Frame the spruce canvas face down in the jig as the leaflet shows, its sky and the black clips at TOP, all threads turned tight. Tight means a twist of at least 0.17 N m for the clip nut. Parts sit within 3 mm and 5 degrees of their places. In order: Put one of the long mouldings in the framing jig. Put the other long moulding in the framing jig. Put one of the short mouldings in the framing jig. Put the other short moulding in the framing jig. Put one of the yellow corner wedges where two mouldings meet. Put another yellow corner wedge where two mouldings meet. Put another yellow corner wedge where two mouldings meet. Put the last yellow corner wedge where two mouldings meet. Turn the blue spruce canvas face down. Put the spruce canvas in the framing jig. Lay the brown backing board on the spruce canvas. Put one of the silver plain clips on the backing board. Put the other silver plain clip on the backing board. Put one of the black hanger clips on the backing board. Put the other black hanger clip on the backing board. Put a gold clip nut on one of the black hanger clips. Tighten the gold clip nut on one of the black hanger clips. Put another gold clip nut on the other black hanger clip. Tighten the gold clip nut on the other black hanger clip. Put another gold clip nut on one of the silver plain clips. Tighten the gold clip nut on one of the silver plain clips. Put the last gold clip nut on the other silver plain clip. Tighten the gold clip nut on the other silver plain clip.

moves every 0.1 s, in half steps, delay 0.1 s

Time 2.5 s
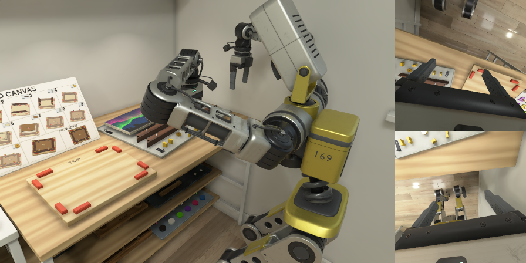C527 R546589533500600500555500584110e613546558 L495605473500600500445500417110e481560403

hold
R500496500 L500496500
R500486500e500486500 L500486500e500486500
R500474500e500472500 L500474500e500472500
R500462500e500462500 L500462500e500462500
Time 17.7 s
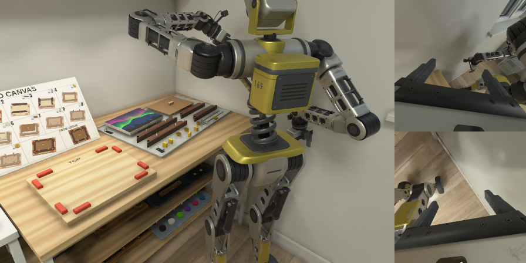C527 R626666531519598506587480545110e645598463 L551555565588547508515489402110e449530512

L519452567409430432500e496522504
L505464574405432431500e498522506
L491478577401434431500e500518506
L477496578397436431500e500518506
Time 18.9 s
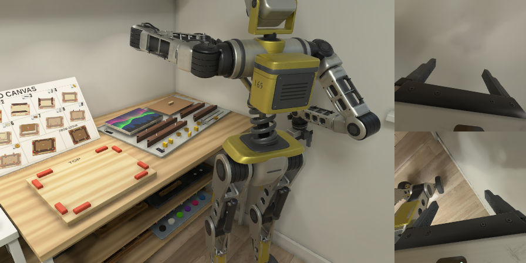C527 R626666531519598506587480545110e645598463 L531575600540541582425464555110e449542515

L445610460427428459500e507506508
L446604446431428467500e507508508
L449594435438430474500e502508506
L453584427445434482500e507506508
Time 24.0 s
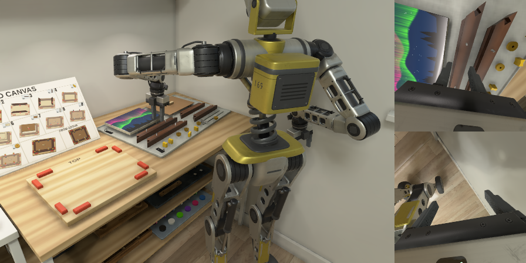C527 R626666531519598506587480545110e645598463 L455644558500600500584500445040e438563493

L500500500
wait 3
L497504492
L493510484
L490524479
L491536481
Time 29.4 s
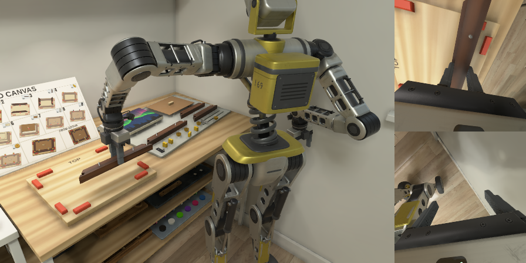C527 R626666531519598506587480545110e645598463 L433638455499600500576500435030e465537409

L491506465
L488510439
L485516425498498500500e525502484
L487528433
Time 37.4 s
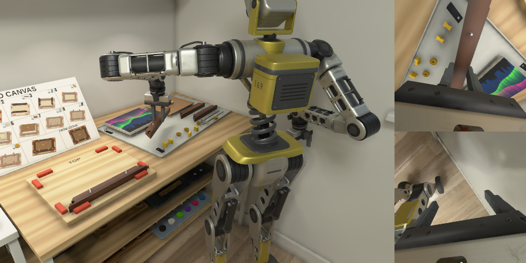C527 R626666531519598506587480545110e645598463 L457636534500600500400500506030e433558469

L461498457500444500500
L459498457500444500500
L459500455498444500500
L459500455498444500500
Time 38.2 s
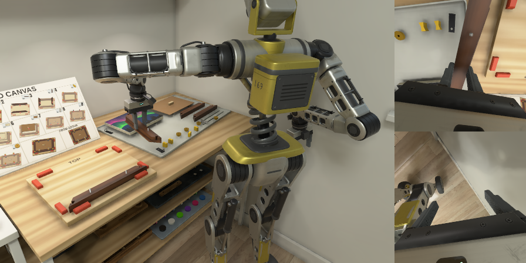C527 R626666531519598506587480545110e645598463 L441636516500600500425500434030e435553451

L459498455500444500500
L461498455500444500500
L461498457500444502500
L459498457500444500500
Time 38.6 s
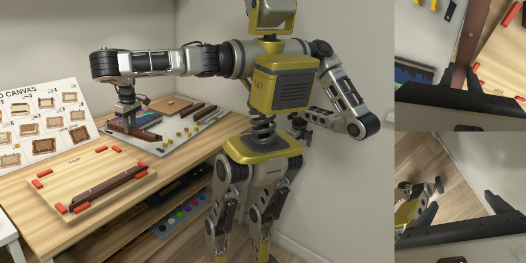C527 R626666531519598506587480545110e645598463 L432635507500600500459500409030e438550442

L459498457500444500500
L459498455498444500500e512494469
L461498455498444500500
L459498457500444500500
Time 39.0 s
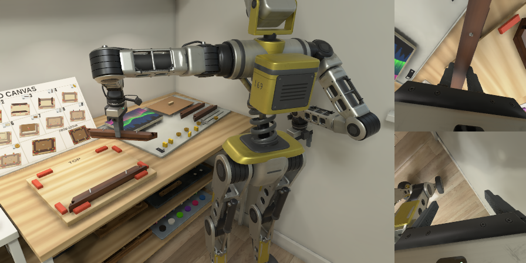C527 R626666531519598506587480545110e645598463 L423635497500600500500500400030e441548436

L461498455500444500500
L461498457500446502500
L459498457500446502500
L459498457500444500500
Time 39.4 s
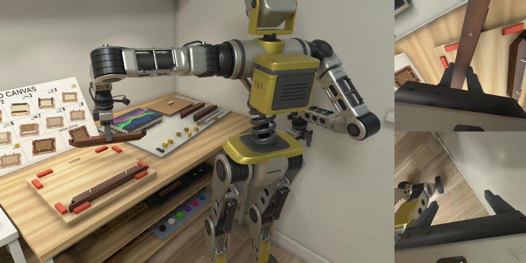C527 R626666531519598506587480545110e645598463 L415635488500600500540500409030e443546431

L461498459500446500500
L467502464500454500500
L474506472500464500500
L483512481500476500500
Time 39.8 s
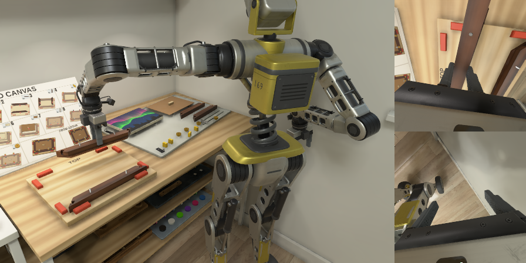C527 R626666531519598506587480545110e645598463 L407635479500600500571500430030e445545429

L491514489500488500500
L498510496
hold
L500500500
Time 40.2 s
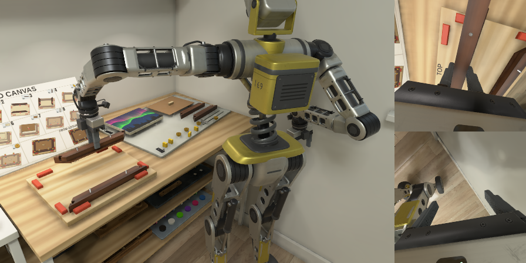C527 R626666531519598506587480545110e645598463 L405637477500600500577500436030e444545430

hold
L500500500500498500500
hold
L500498500
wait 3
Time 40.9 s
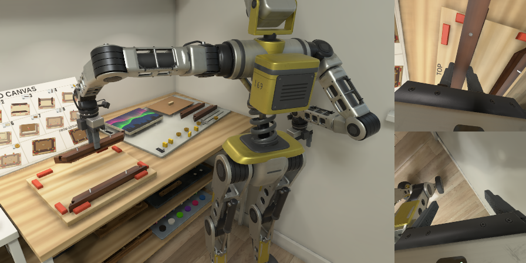C527 R626666531519598506587480545110e645598463 L405637477500600500577500436030e444545430

L487502493
L471506486e496510504
L448512476e491516513
L436516469498502502500
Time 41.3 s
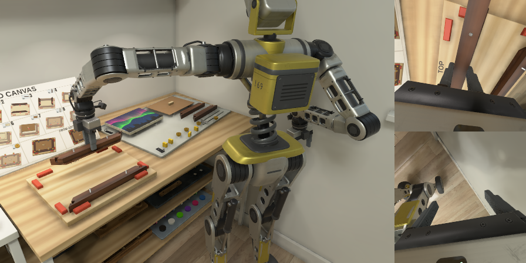C527 R626666531519598506587480545110e645598463 L401638475500600500577500436030e444546430

L444528472
L463538483
L481536491
L494528496
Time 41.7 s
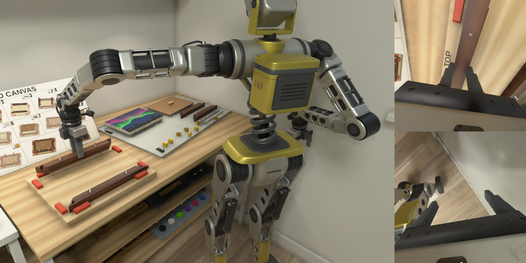C527 R626666531519598506587480545110e645598463 L390645470500600499577500436030e440549436

L498522498
L498518502
L498516502
L500512502
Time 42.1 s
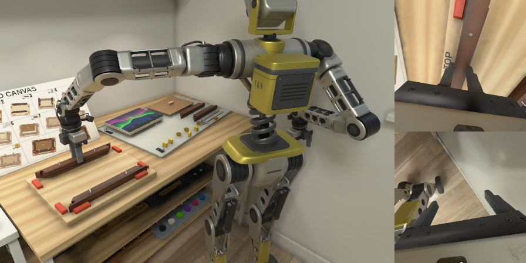C527 R626666531519598506587480545110e645598463 L390650470499600499577500436030e439551440

L500506500
hold
hold
L500502500500500500511
L500500500
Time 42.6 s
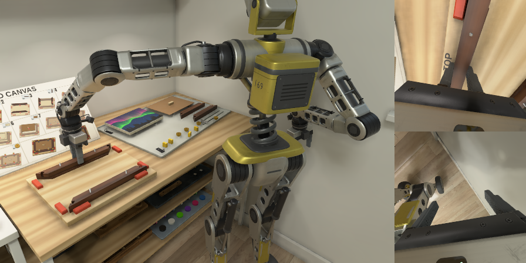C527 R626666531519598506587480545110e645598463 L390651470500600500577500436030e438551441

hold
L500498500
hold
hold
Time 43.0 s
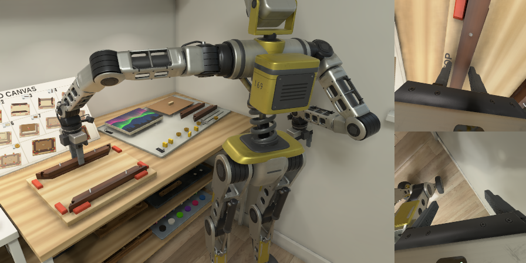C527 R626666531519598506587480545110e645598463 L390651470500600500577500436041e438551441

hold
L500486500
L502468502
L513452515500508500500
L528446532502520500500
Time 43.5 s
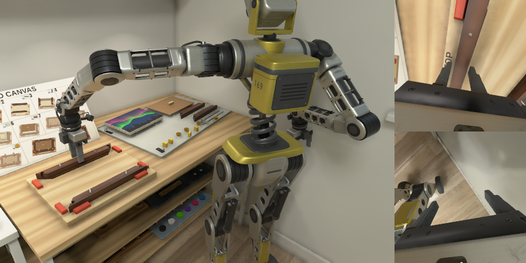C527 R626666531519598506587480545110e645598463 L390647471500600500577500436041e439550439

L550460557502538498500
L570482579502554498500
L583496592502562498500
L585500594504562498500
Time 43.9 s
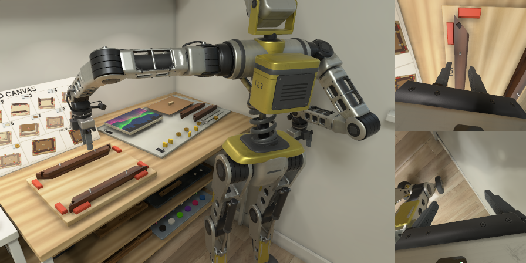C527 R626666531519598506587480545110e645598463 L400639482500600501557501418041e441548435

L585500594504562500500
L585500594504564500500
L585500594504564500500
L585500594506562500500
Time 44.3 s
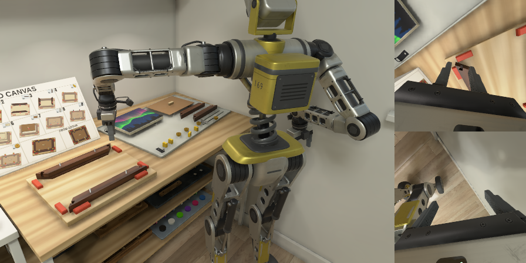C527 R626666531519598506587480545110e645598463 L418639502501600503514503401041e438550441

L585500594506562500500
L585500594504562500500
L585500594504562500500e484518581
L585500594506562502500e488512589
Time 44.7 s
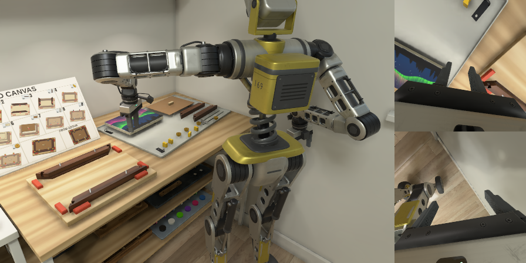C527 R626666531519598506587480545110e645598463 L436639522503600505468506405041e435554454

L583498594506562502500e494514591
L585500592506564502500
L585500592506562502500
L585500594508562503500
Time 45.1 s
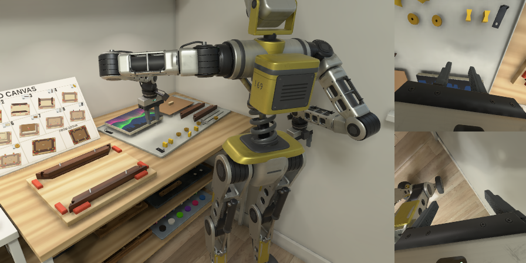C527 R626666531519598506587480545110e645598463 L454639542505600507428509431041e433558473

L585500594508562503500
L585500594508562503500e533510602
L583500594508562503500
L583498594508562505500
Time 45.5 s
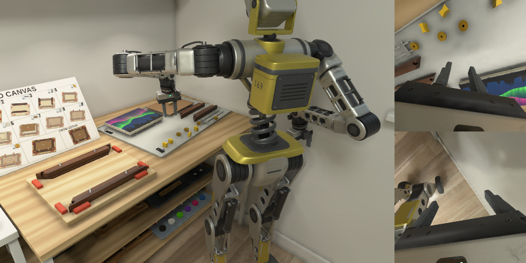C527 R626666531519598506587480545110e645598463 L475639565507599510403509476041e441562501

L585498592508562505500
L585500592508562505500
L583500592508560505500e576506587
L579500589508558505500e580506577
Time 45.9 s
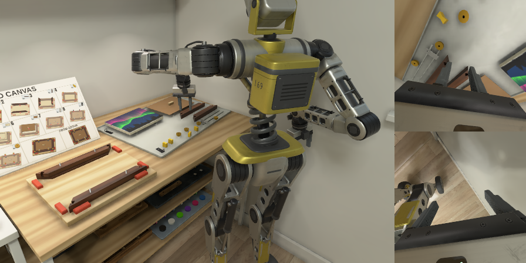C527 R626666531519598506587480545110e645598463 L490639583508599512402506517041e451564516

L568506575508550505500e575508561
L552518556506538504500
L528524532504522502500
L511524513504508502500
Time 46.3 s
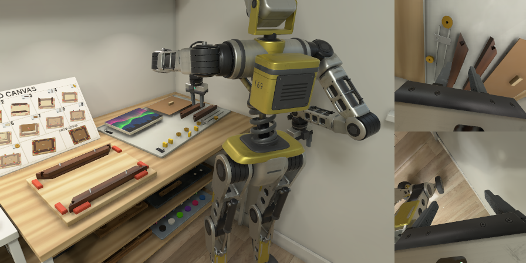C527 R626666531519598506587480545110e645598463 L506641600510599513415501553041e469567531

L500514504
L500504500500500500500
L498500500
hold
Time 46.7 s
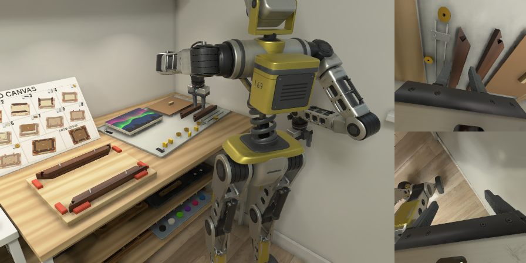C527 R626666531519598506587480545110e645598463 L507644600509599515416500555041e470568531

hold
L500500500
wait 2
L506502506
L513504515
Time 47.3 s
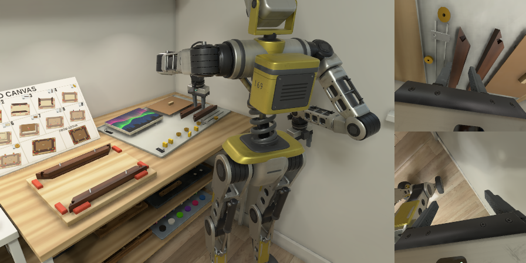C527 R626666531519598506587480545110e645598463 L507644601509599514416500555041e470568531

L522508527
L529512534
L526522532
L520532523502500500500
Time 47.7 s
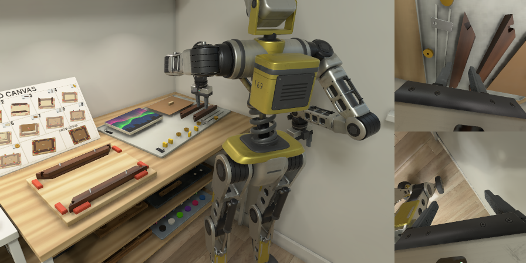C527 R626666531519598506587480545110e645598463 L511646606510599514416500555041e478570534

L511536513
L505532510
L502526506
L502518504
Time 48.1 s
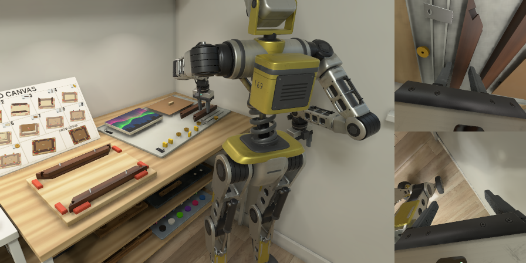C527 R626666531519598506587480545110e645598463 L514653609510598515416500555041e487575536

hold
hold
L500500500
hold
L500500500500500500460
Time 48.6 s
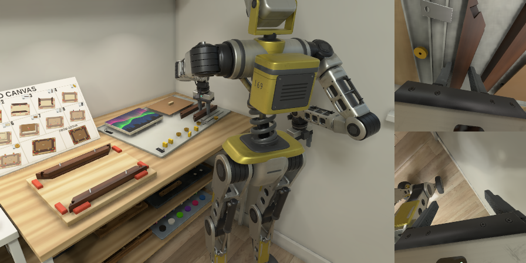C527 R626666531519598506587480545110e645598463 L514655609510598515416500555041e489576536

hold
hold
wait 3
L500486500
L500468500
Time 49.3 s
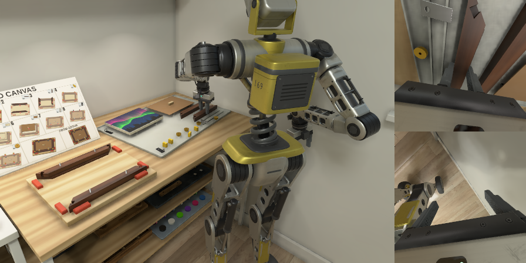C527 R626666531519598506587480545110e645598463 L514655609510598515416500555030e489576536

L498444498
L495430492498498500500e458454497
L482428473498492500500
L468440450498484500500
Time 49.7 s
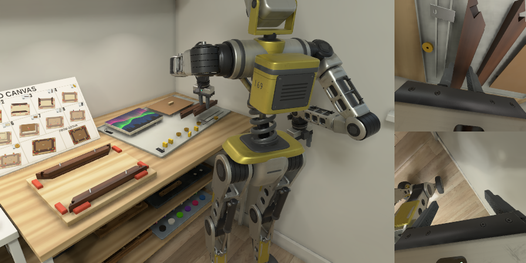C527 R626666531519598506587480545110e645598463 L513644609509598515416500554030e482570536

L452464421498474500500
L439484400496468500500
L434496390496466498500
L432498389496466498500e412482420
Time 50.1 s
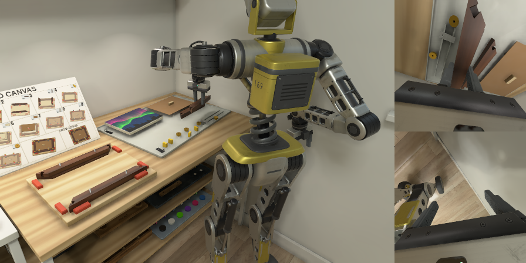C527 R626666531519598506587480545110e645598463 L504636594506599515408500539030e462563527

L434500388496466500500
L434500388496464500500
L432500389496464500500
L432498391496464500500
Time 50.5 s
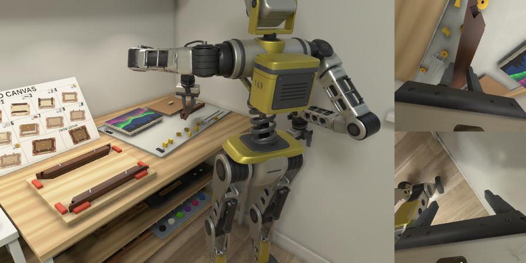C527 R626666531519598506587480545110e645598463 L490635570503599515401500515030e445560508

L432498391496466500500
L434500388498466502500
L434500388498464502500
L434498390500464500500
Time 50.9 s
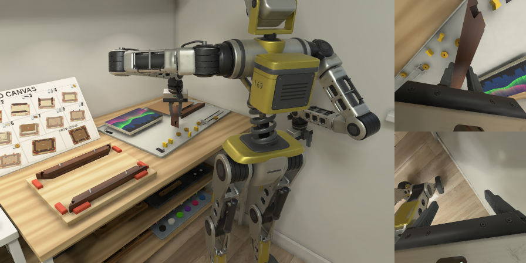C527 R626666531519598506587480545110e645598463 L476634547499599514401500489030e435558484

L432498391500466500500
L434498388500466502500
L434498390500466502500
L434498390500464502500
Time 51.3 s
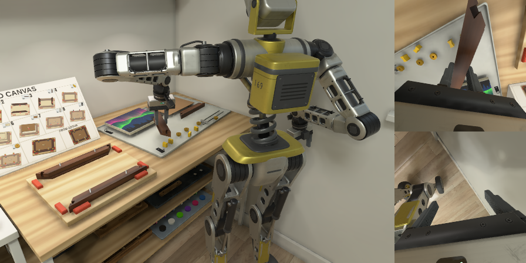C527 R626666531519598506587480545110e645598463 L462634523495599513407500464030e434554456

L434496392500464500500e549470374
L434496392502466500500e564474381
L436498394502466502500e571476393
L436498396502468502500
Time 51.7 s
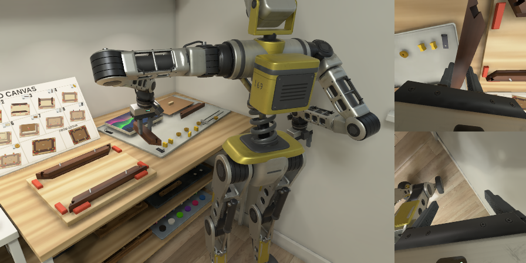C527 R626666531519598506587480545110e645598463 L446633497491599512421500438030e449546423

L445502410500472502500
L457504429500478502500
L473512454500486502500
L486516475500492500500
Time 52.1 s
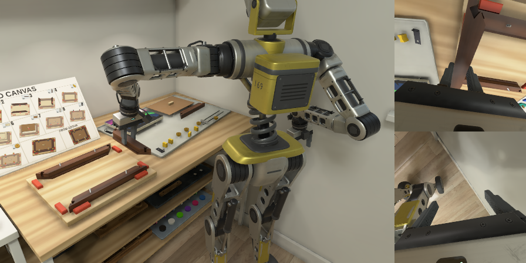C527 R626666531519598506587480545110e645598463 L436634481487599511433500426030e457542414

L493510490500496500500
hold
hold
hold
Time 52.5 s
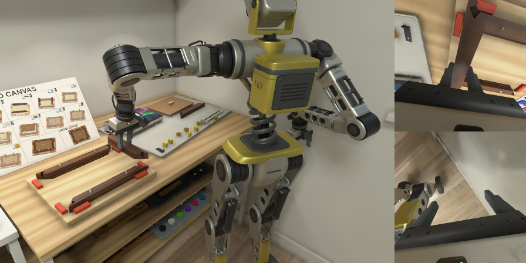C527 R626666531519598506587480545110e645598463 L434636478487598511436500423030e458542414

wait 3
L496508506500500502500
L493516513500502502500
L491526515500502502500
L493532511
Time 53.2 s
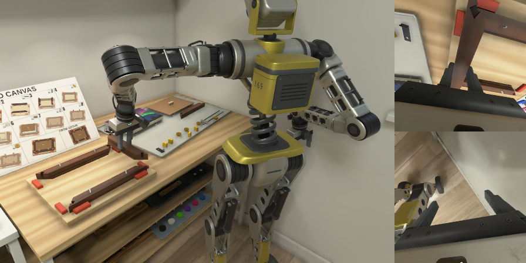C527 R626666531519598506587480545110e645598463 L434638479486598511436500423030e456543415

L496530506
L498524502e492512505
L500520500e494512504
L500518498
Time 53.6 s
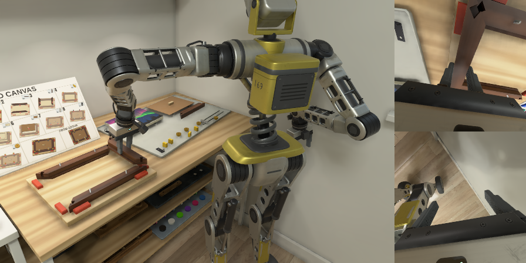C527 R626666531519598506587480545110e645598463 L432644480485598511435499424030e453545419

L498516498
L498512496
L498510496
L500512498
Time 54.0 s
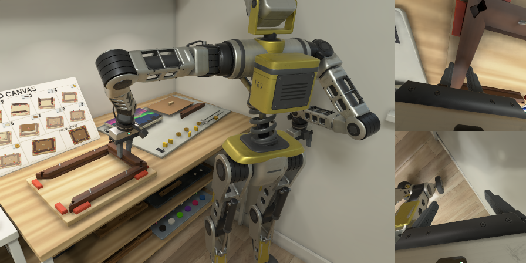C527 R626666531519598506587480545110e645598463 L432648480485598512435499424030e451546420

L500514500
L500514500
L500512500
L500510500
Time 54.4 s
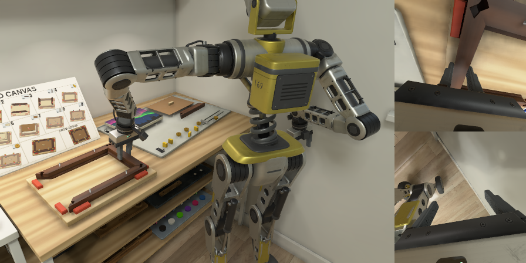C527 R626666531519598506587480545110e645598463 L432650480485598512435499424030e450547421

L500512498
hold
hold
L500502500500500502510
